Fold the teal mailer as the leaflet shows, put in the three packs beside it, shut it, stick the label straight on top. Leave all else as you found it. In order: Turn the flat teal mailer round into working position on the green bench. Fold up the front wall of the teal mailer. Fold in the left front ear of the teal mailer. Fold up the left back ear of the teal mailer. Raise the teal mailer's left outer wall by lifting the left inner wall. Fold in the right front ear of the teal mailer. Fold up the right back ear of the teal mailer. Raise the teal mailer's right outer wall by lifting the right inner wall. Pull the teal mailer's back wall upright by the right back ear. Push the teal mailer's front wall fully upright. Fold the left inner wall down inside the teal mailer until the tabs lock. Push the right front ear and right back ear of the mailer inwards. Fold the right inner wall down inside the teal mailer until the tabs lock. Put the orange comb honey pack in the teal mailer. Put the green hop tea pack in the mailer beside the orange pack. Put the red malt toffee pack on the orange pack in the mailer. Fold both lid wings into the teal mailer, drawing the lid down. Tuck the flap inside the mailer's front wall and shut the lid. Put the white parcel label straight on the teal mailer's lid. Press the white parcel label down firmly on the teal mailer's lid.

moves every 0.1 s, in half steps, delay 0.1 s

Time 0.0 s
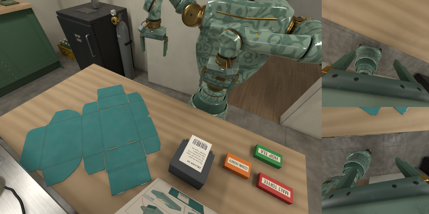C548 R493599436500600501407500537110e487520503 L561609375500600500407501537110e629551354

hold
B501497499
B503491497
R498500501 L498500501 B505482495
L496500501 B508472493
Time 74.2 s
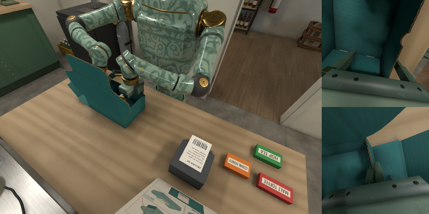C548 R423634385479591464413500550003e389577461 L471633376500600500552500585110e539597367

hold
R491522503508502504500 L498502501500500500460
R492520501509502501500 L498502501502498499460
R494518500511502501500 L503498501512492498460
R494518500511502501500 L508494504524484496478
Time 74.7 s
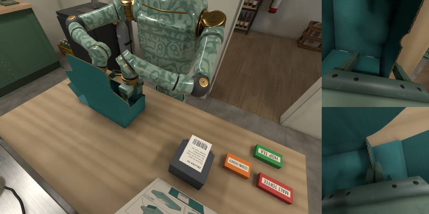C548 R423634385480591464413500549003e389577461 L471633376500600500552500585074e539597367

R494516500511502501500 L508494506528480497500
R498514501511500501500 L508492506530480496500
R498512501511500501500 L509492507529480492500
R499510498510500499500 L511494507528482488500
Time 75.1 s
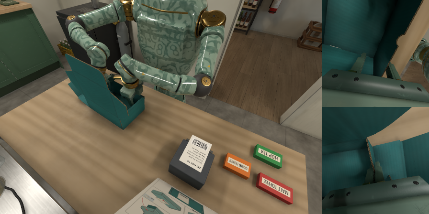C548 R423634385481592466413500550003e389576461 L472631377501598520540481590053e541595366

L511494509526484485500
L512494511526484483500e492488496
L511498509521486482500
L511504509518490483500
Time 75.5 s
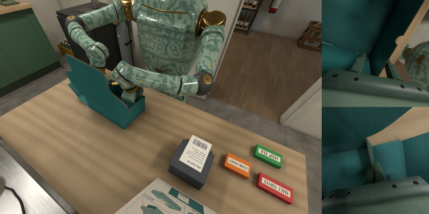C548 R424634385482593468413501550003e389576460 L474630379506593537528463589053e541592365

L513514506510494486500
L512520504502498487500
L513522500497500484500
L515520495493500481500
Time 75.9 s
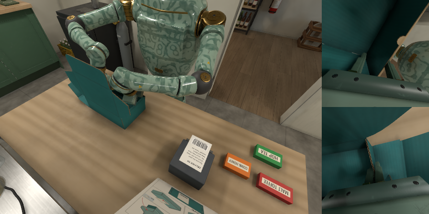C548 R424634385483593468413501549002e389576460 L476631381513588546518452586052e539591364

L517522494493500479500
L519522493492500477500
L521524493492498475500
L521524493494498477500
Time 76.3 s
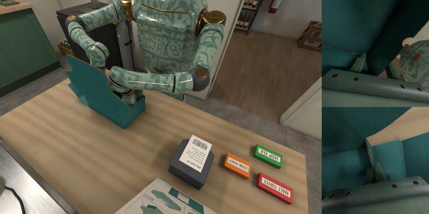C548 R424634385483593468413501549003e389576460 L477632380524588540513456589054e535587364

L518528496502498480500
L515530501510498486500
hold
L513530500
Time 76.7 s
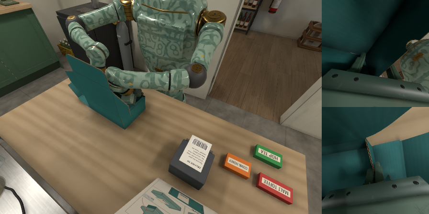C548 R424634385483593468413501549003e389576460 L478633380532587538511457589055e532584365

L513530500
L513530500
L513530500510496492500
hold
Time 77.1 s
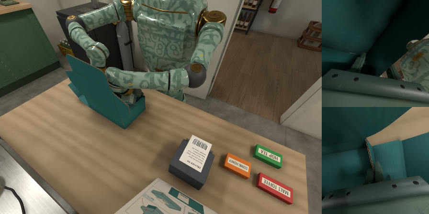C548 R424634385483593468413501549003e389576460 L479633380533587538511457590055e532584365

hold
hold
L511528501
hold
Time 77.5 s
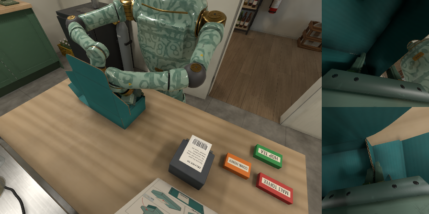C548 R424634385483593467413501549003e389576460 L479633380534586537511457590055e531583365

hold
hold
hold
L511520496505496496492
